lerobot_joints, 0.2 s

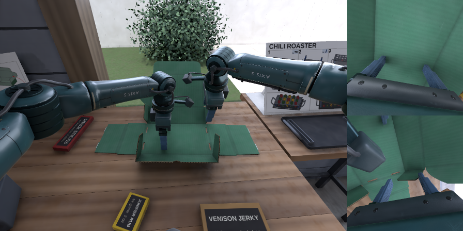R joints 95 24 -98 73 -96 76 -39, 608 -126 91, 28 0 -96, 96 -1 28, 69. L joints 88 8 -99 61 -87 81 -39, 554 31 15, 0 0 -100, -100 2 0, 100. Torso joints 367. Base. Camera 113 0 448, 79 0 -61, 0 -100 0
{"right_j1.pos": 95.3, "right_j2.pos": 24.2, "right_j3.pos": -97.5, "right_j4.pos": 73.4, "right_j5.pos": -96.2, "right_j6.pos": 75.7, "right_j7.pos": -38.9, "right_grip.pos": 62, "left_j1.pos": 88.1, "left_j2.pos": 8.1, "left_j3.pos": -99.2, "left_j4.pos": 60.5, "left_j5.pos": -86.8, "left_j6.pos": 80.9, "left_j7.pos": -38.6, "left_grip.pos": 91, "t1.pos": 366.5, "forward.pos": 0.0, "left.pos": 0.0, "turn_left.pos": 0.0}

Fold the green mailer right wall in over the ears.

{"right_j1.pos": 94.7, "right_j2.pos": 26.2, "right_j3.pos": -98.0, "right_j4.pos": 78.1, "right_j5.pos": -95.9, "right_j6.pos": 76.4, "right_j7.pos": -36.4, "right_grip.pos": 42, "left_j1.pos": 86.9, "left_j2.pos": 7.8, "left_j3.pos": -99.9, "left_j4.pos": 59.7, "left_j5.pos": -87.4, "left_j6.pos": 79.8, "left_j7.pos": -38.8, "left_grip.pos": 91, "t1.pos": 365.1, "forward.pos": -0.1, "left.pos": 0.0, "turn_left.pos": 0.0}
